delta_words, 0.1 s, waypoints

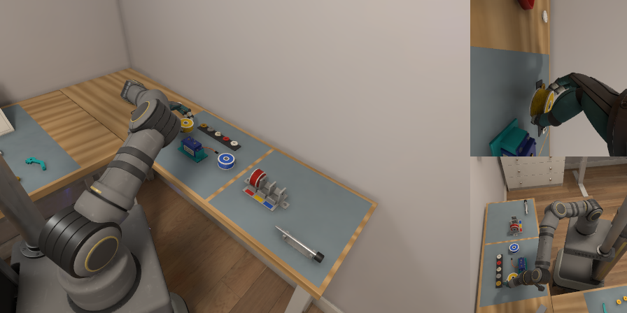R -151 571 824, 58 78 -22, 38 -2 93, 50, tips 13 7 105, 18 70 105, 3 69 105. Base. Camera 629, 4 66 75, 100 -6 0

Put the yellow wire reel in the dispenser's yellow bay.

R right 45 up 45 near 44 tipaway 8 cw 3 tipleft 13 close 14t501517498i500489499m500494499 B501500500
